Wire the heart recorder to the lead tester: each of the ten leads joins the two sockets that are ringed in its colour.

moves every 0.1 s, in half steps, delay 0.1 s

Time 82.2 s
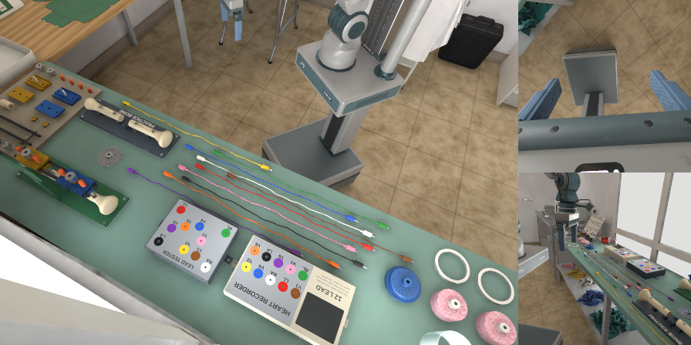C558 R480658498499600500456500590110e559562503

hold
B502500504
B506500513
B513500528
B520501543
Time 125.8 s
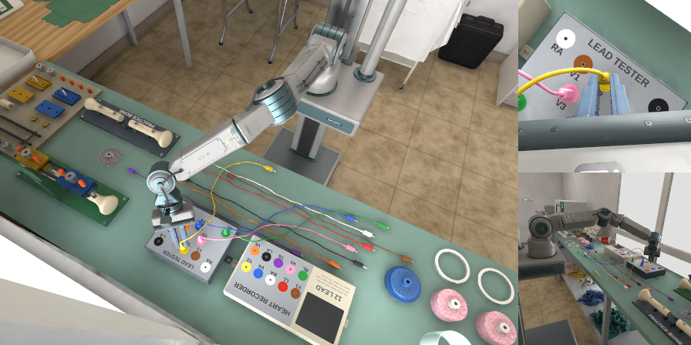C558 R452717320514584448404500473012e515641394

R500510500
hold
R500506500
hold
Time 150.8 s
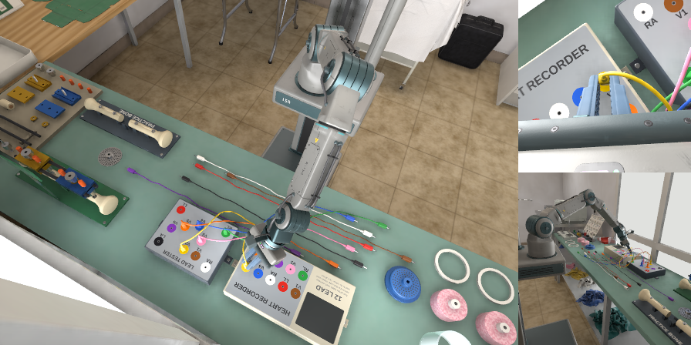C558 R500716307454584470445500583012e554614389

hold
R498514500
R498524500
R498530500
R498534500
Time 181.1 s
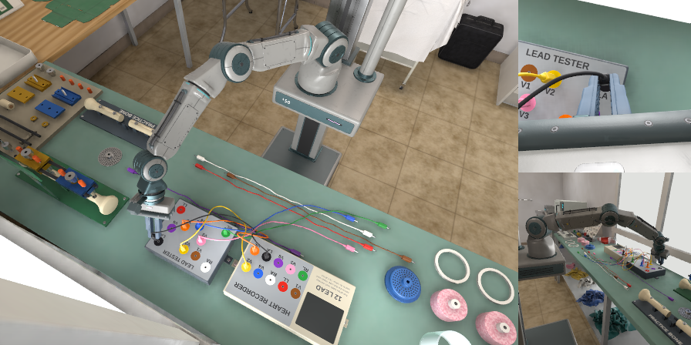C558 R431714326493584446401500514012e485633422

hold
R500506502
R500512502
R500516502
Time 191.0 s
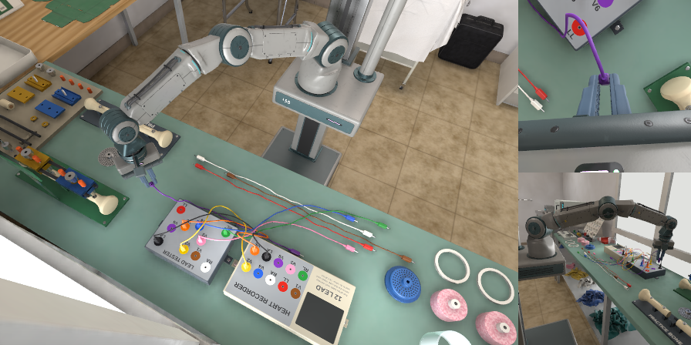C558 R429696357512597479414500449012e483624431

R541524407454524477500
R539552418468516485500
R535576437482510492500
R525578464491504496500
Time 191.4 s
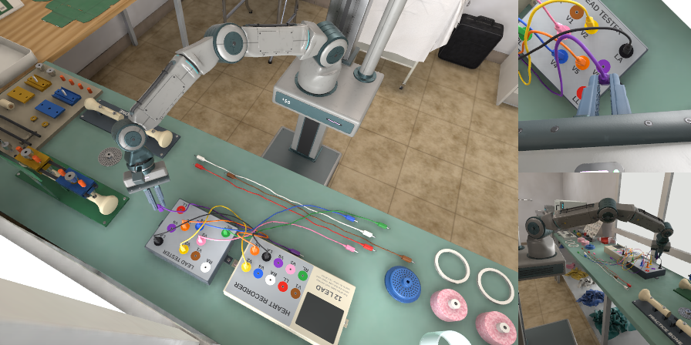C558 R437703340520586452408500462012e480630432

R511560487
R502534500
hold
hold
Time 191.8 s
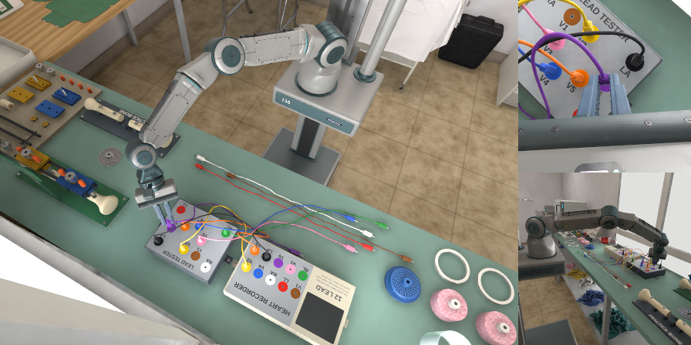C558 R439714337520584450407500463012e480635431

hold
R498506500
R498510500
R500514500
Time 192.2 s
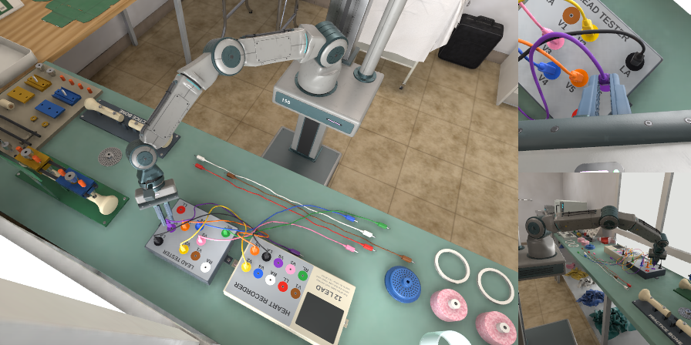C558 R439715337520584450407500463012e479636431

R500514502
R500516502
R500514500
R500510500
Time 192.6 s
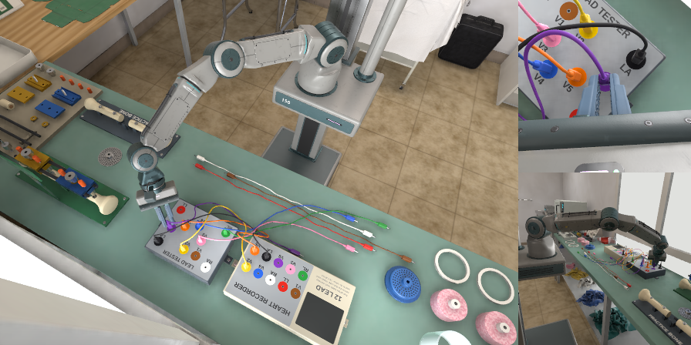C558 R439717337520584449407500463012e479637430

hold
R500508500
hold
hold
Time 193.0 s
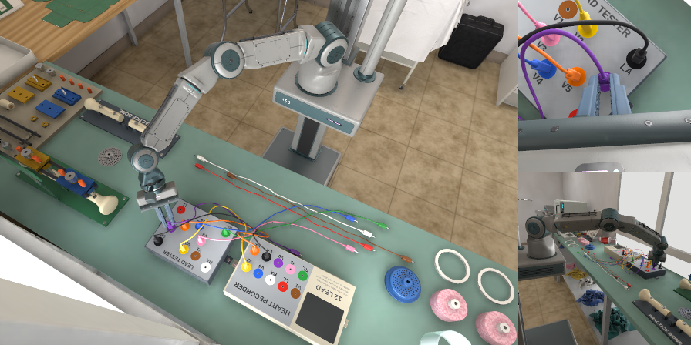C558 R439718337520584449407500463012e479638430

R500514500
R500522500
R500528500
R500534500
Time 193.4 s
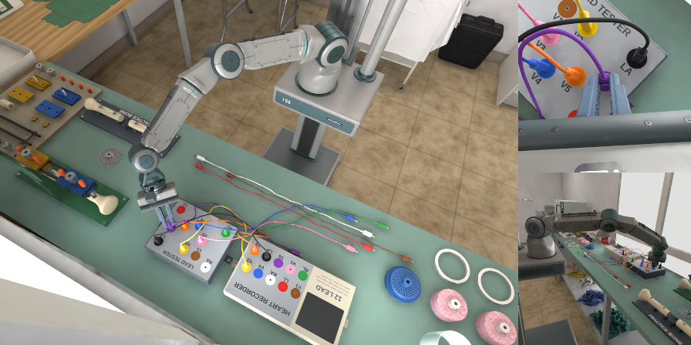C558 R439719337520583449407500463012e479639430

hold
R500522500
R500512500
R500500500
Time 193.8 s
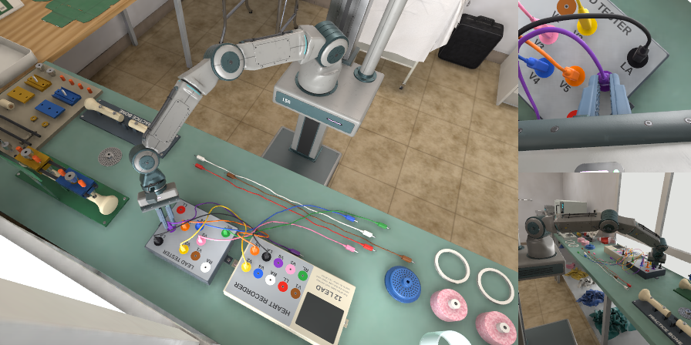C558 R439720337520583449407500463012e479640430

R500498500
hold
hold
hold
R500496500
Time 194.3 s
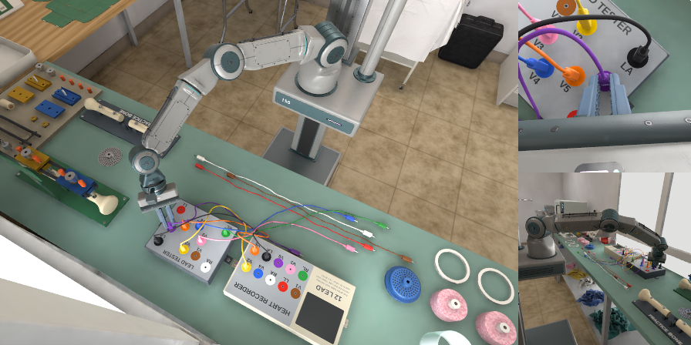C558 R439720337520584450407500463012e479639430

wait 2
R498496500500500500510
Re497504507
R500498502
hold
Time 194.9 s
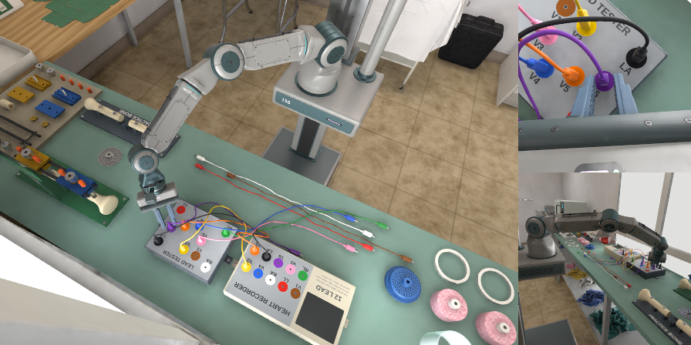C558 R439719337520584450407500463022e479639431

R499484506500500500503
R498458517
R506428525502506502500
R525406531507516503500
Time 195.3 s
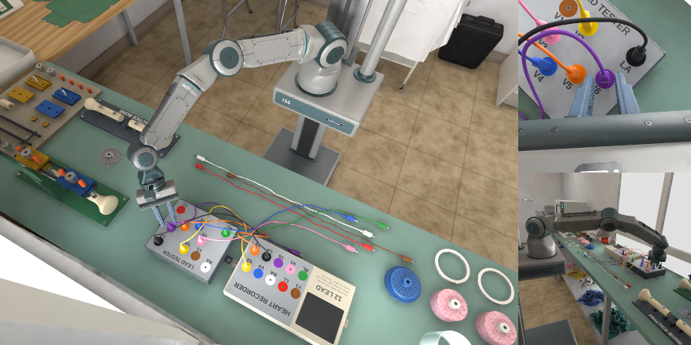C558 R438716339520584450407500463025e478636433

R551410526513528503500
R569438513519540504500
R574468502523550503500
R573484496525554501500
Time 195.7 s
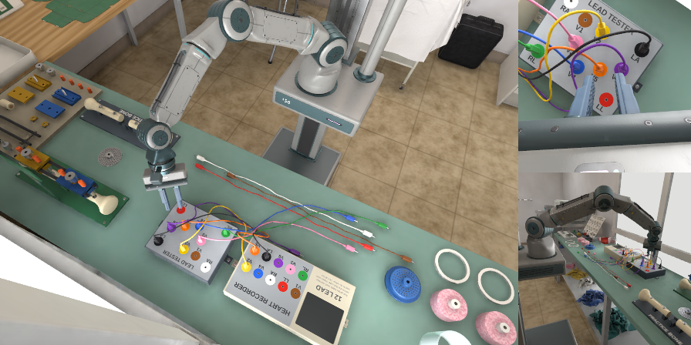C558 R447699344508588454402500482025e486610437

R569490495524554499500
R568496493526554498500
R568502491526554496500
R570504491525554492500
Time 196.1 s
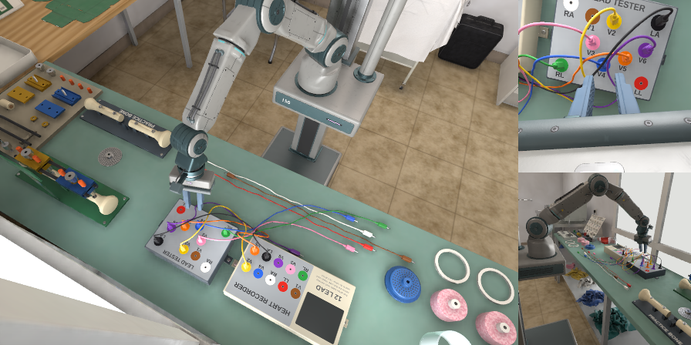C558 R462696343494595470402500521025e506596424

R568506491522556489500
R569508489522556487500
R569512487522554487500
R569514487519554485500
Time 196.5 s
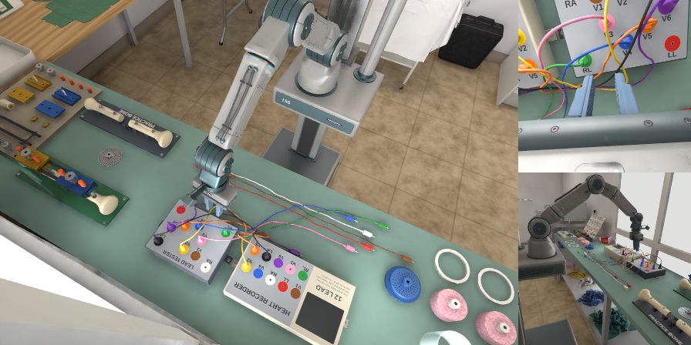C558 R477697340493599489418501558025e520596413

R567516487516554482500
R567516487514554480500
R567518487514554479500
R566520485512554479500
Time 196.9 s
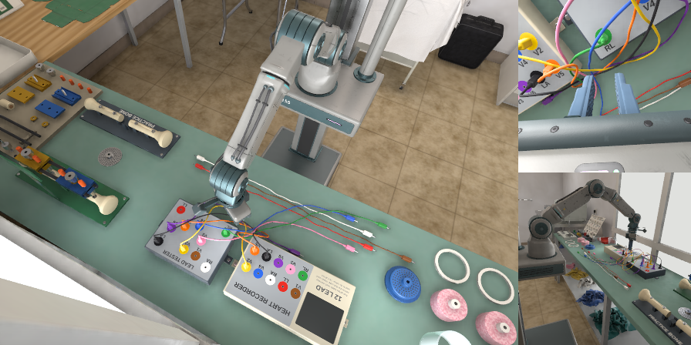C558 R491701338504600502447500585025e526601405

R564524486507554478500
R564524486505554476500
R564526486503554475500
R562528484501554475500
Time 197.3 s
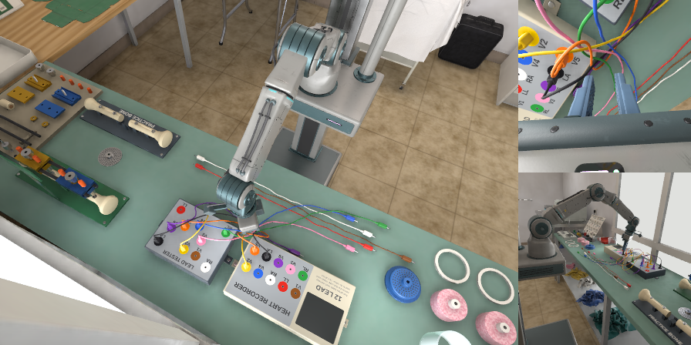C558 R507706334524597503489500599025e527606401

R562532484499554476500
R562538484497554476500
R564548482495550479500
R563564480494542481500
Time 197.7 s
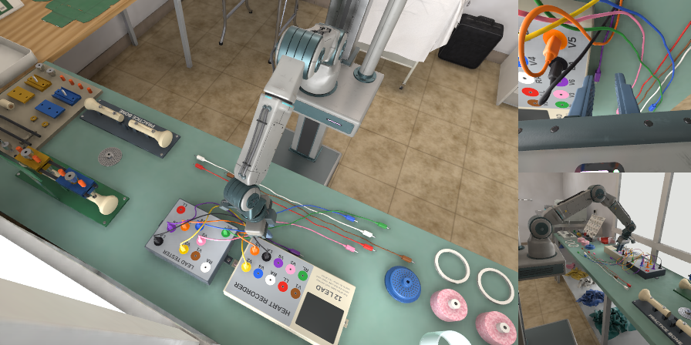C558 R519712331538592491523500597025e526607401

R555572482493530487500
R538568487497516495500
R521546493
R509522496
